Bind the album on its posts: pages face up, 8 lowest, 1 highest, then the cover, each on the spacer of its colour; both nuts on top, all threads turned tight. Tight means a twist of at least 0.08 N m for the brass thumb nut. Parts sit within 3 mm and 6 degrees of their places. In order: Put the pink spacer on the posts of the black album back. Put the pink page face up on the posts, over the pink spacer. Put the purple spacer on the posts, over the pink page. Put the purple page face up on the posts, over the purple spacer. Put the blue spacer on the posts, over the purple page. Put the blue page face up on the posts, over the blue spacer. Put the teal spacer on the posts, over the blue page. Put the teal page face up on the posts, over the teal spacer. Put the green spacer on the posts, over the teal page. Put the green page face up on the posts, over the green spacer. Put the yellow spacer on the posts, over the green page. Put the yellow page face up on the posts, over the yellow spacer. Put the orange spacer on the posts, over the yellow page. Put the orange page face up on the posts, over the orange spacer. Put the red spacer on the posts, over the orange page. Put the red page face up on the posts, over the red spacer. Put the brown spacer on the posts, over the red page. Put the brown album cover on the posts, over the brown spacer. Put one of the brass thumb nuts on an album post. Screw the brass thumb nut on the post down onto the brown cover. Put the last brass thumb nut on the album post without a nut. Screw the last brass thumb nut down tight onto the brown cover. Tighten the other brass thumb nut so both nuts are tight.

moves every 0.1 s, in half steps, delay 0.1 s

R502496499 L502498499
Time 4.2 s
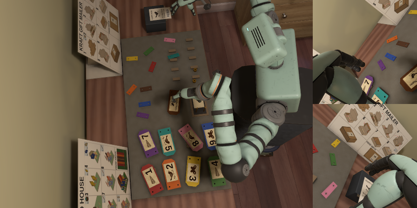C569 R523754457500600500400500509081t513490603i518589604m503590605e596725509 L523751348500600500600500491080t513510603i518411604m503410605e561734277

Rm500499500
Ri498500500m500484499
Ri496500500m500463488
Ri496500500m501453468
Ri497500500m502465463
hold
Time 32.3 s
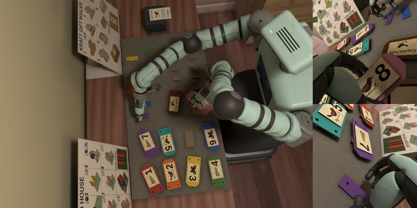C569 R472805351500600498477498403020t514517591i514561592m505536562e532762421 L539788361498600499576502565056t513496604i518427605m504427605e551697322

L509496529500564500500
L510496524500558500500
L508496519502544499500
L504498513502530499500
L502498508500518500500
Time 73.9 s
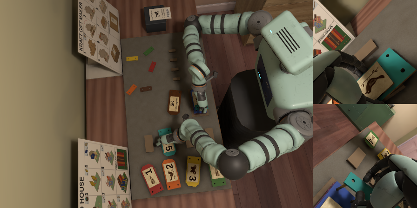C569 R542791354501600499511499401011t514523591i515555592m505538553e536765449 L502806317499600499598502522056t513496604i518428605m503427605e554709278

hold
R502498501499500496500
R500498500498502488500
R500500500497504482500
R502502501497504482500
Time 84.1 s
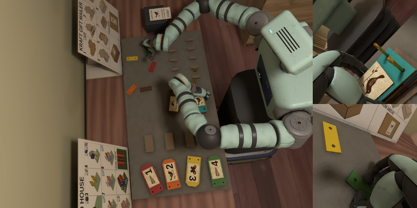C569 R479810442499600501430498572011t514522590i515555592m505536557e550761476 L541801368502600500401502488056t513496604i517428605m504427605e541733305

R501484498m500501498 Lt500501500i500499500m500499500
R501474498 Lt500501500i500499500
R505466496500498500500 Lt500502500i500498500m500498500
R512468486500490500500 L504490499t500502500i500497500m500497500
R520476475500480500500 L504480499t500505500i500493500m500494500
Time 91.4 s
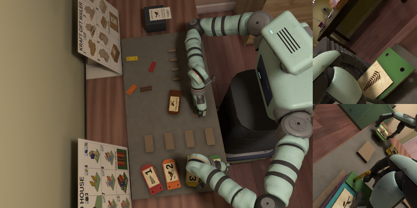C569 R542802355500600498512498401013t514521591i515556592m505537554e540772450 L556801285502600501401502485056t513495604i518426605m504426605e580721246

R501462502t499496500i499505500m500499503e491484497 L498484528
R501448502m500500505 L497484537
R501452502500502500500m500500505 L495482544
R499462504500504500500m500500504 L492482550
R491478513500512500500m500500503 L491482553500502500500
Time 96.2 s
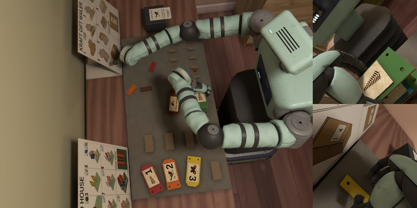C569 R457805431500600501494499600020t513517591i514561592m505537562e529752431 L540789368502600500401502489056t513495604i518426605m504426605e541727304

R506512498 L502504499
R506510498 L502502499
R506508500 L504502499
R506504500502500499500 L504504499
R506500500 L504504499
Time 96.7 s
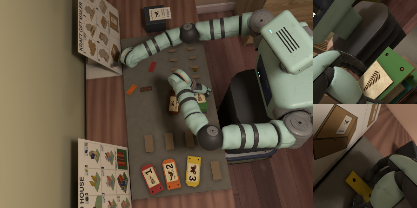C569 R456809431500600501494499600020t513517591i514561592m505537562e529754430 L540792368502600502401502489056t513495604i518426605m504426605e541728303

hold
hold
hold
Rt501505500i501495500 L502500499
R506498498 L502504499
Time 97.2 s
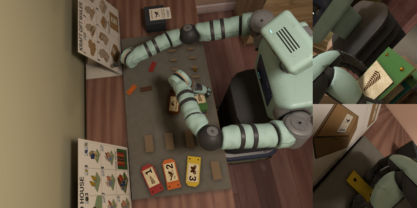C569 R456810431500600502494498600020t513517591i514561592m505537562e529754428 L540792368502600502401502489056t513495604i518426605m504426605e541729303

Ri501495500 L504508499
Ri500495500 L503514497
Rt500502500i500495500 L501518498
Ri500495500 L502520499
Rt501503500i500499500 L502516499
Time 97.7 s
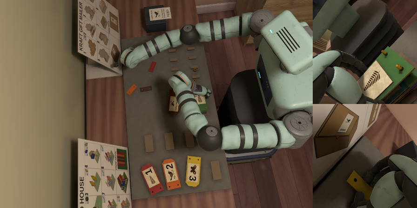C569 R456810431500600502494498600012t514522591i514555592m505537562e529754428 L541796368502600502401502489056t513495604i518426605m504426605e541731304

Rt500500499i500498499 L502512499
Rt500502498i500496498m500500498 L502508499
Rt500502499m500500497
Rt501503499i501496499
Rm500500497 L502498499
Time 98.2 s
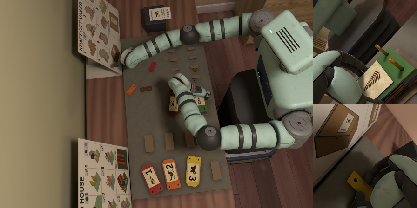C569 R456810431500600502494498600011t514522590i515555591m505537560e529754428 L540800368502600502401502489056t513495604i518426605m504426605e541733304

hold
Rt500503499m500500497
hold
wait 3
R506492500m500500499 Lt500493500i500505500
R506484498 Lt500497500i500502500m500501500
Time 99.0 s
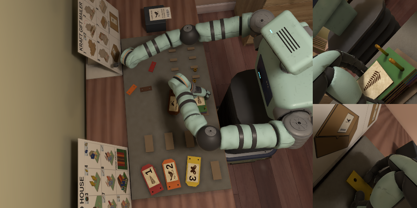C569 R456810430500600502494498600011t514523590i515555592m505537556e529754428 L540800368502600502401502489056t513495604i518426605m504426605e541734304

R506474498 Lt500501500i500499500m500499500
R510466497500496500500 Lt500501500i500499500
R518472490500490500500i500495498m500501498 L504490499t500502500i500498500m500498500
R524480484500480500500 L504482499t500502500i500498500m500497500
R535482472500466500500 L504462499t500505500i500495500m500495500
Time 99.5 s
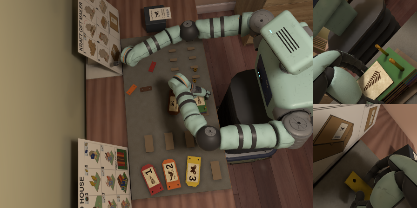C569 R457805429500600502491498600011t514523591i515555592m505537555e529753434 L540799368502600502401502489059t513497604i518425605m503425605e541733304

R550482459500452500500 L501446498t500505500i500495500
R562480450499440498500 L501446489
R568480443499432498500 L502456480
R571482438499428498500 L500474465500502500500
R572482436499428498500 L495490449500504500500
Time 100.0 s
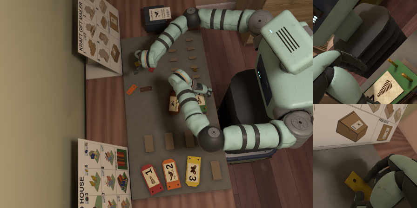C569 R471800418498600502445497584011t514522591i515555592m505538553e535755454 L540788366501600502401502489070t513502604i518419605m503420605e542726301

R570482436499426498500 L492496433498506501500
R570482436499426498500 L493498423498506499500
R570482436499426498500 L494498418500506500500
R570482436499424498500 L493498416498508501500
R570480436499424498500 L493498414498508499500e521482454
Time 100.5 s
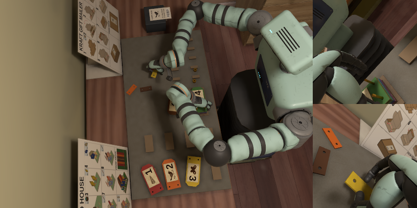C569 R490796401498600501404498529011t514522591i515555592m505538553e540757464 L538787348501600502400501494070t513502604i518419605m503420605e545723287

R570482436499424498500 L493498414498506499500e522480458
R569484437498426499500 L493500414498506501500
R570486436498426499500 L491504415498508501500
R570488436499424498500 L493510416498508501500
R570490436499424498500 L493514416498508501500
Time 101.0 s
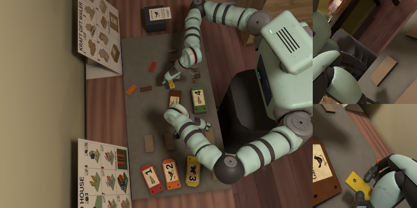C569 R509792384498600500409498460011t514522591i515555592m505538553e543759467 L535787325502600501400502501070t513502604i518419605m503420605e552718274

R569494437498424499500 L491520415498506501500
R569496437498424499500 L491524415498506501500
R569496437500426500500 L493526416498508499500
R569496437500426500500 L494526418498508499500
R563496441498430499500 L493526423498506501500
